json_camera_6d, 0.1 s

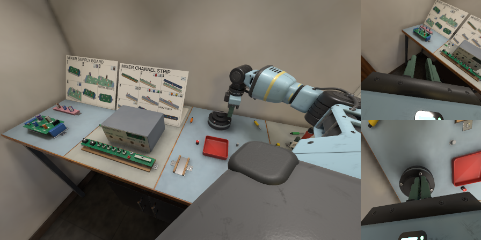R 254 -30 714, 1 76 64, -32 61 -72, 4. L -565 180 206, -29 -24 93, 95 -20 24, 25. Base. Head -40 40. Camera 533, 0 -77 -64
{"right": {"position": [0.254, -0.030, 0.714], "rotation": [0.948, 0.200, -0.248, -0.319, 0.612, -0.724], "gripper": 0.004}, "left": {"position": [-0.565, 0.180, 0.206], "rotation": [-0.126, -0.951, -0.283, 0.949, -0.198, 0.244], "gripper": 0.025}, "base": [0.000, 0.000, 0.000], "head": [-0.700, 0.696]}

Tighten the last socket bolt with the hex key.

{"right": {"position": [0.254, -0.029, 0.714], "rotation": [1.000, 0.001, -0.013, -0.010, 0.639, -0.769], "gripper": 0.000}, "left": {"position": [-0.565, 0.180, 0.206], "rotation": [-0.126, -0.951, -0.283, 0.949, -0.198, 0.244], "gripper": 0.025}, "base": [0.000, 0.000, 0.000], "head": [-0.697, 0.697]}
